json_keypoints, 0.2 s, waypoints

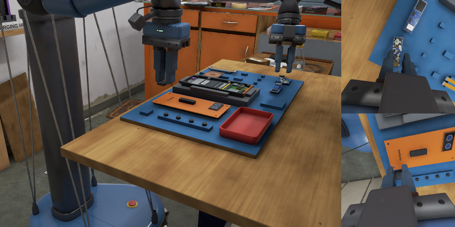R 408 -133 77, -1 0 -100, 100 0 -1, 17. L 603 213 49, 12 -36 -92, -95 -32 0, 21. Base. Camera 771 -738 296, -45 79 -40, 86 50 2
{"right": {"points": [408.9, -132.7, 197.3, 389.8, -132.8, 77.4, 426.8, -132.7, 77.2]}, "left": {"points": [588.3, 256.7, 159.7, 583.8, 206.4, 48.9, 622.3, 219.5, 48.9]}, "base": [0.0, 0.0, 0.000]}

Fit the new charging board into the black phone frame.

{"right": {"points": [409.0, -132.8, 197.3, 392.9, -132.9, 77.4, 423.8, -132.8, 77.2]}, "left": {"points": [594.3, 244.0, 159.7, 586.6, 187.0, 52.5, 626.0, 197.0, 52.0]}, "base": [-0.1, 0.0, 0.000]}
